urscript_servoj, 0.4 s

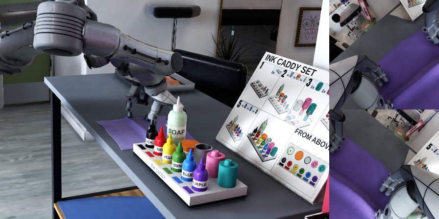R joints 67 113 -82 114 -91 45 -151, 453 -497 22, -17 3 -99, 97 -15 -17, 41, tips 14 23 134, 26 80 136, 7 79 135, -11 43 71. L joints 109 0 -89 88 74 -72 102, 491 -313 22, -16 4 -99, -95 25 16, 41, tips 14 -23 134, 26 -81 136, 6 -79 135, -11 -44 72. Torso joints 561. Base. Camera -344 -1547 525, 58 76 -31, 81 -59 6
servoj([1.1676, 1.9773, -1.4376, 1.9814, -1.5813, 0.7907, -2.6327]) # right
rq_move(154) # right
set_thumb([0.014, 0.023, 0.134]) # right
set_index([0.026, 0.080, 0.136]) # right
set_middle([0.007, 0.079, 0.135]) # right
set_ring([-0.011, 0.043, 0.071]) # right
servoj([1.8993, -0.0032, -1.5588, 1.5439, 1.2901, -1.2591, 1.7738]) # left
rq_move(154) # left
set_thumb([0.014, -0.023, 0.134]) # left
set_index([0.026, -0.081, 0.136]) # left
set_middle([0.006, -0.079, 0.135]) # left
set_ring([-0.011, -0.044, 0.072]) # left
set_torso([0.561])
set_base([0.000, 0.000, 0.0000])

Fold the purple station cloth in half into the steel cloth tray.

servoj([1.1610, 1.9911, -1.4399, 2.0016, -1.5834, 0.7896, -2.6306]) # right
rq_move(161) # right
set_index([0.026, 0.075, 0.135]) # right
set_ring([-0.011, 0.044, 0.071]) # right
servoj([1.8974, -0.0031, -1.5563, 1.5663, 1.2952, -1.2667, 1.7861]) # left
rq_move(163) # left
set_index([0.025, -0.074, 0.135]) # left
set_base([0.000, 0.000, -0.0001])
